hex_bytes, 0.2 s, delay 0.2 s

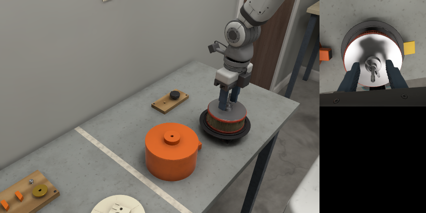R 212 517 712, -1 100 1, 74 0 67, 46. Base. Camera 632, 1 60 80, 100 -1 0

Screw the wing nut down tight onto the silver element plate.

800800800800800800ED9800800800
